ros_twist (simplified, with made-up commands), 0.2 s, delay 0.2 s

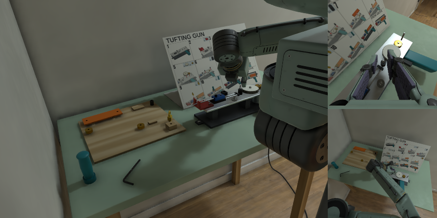R 579 -284 133, 33 -68 -66, -90 -44 1, 23. Base. Camera 58 382 457, 75 -48 -46, -58 -81 -9

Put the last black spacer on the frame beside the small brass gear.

twist: {linear: {x: 0.144, y: 0.192, z: 0.003}, angular: {x: 0.15, y: 0.09, z: 0.76}}
gripper: {position: 0.029}
cmd_vel: {linear: {x: 0.000, y: 0.000}, angular: {z: 0.00}}
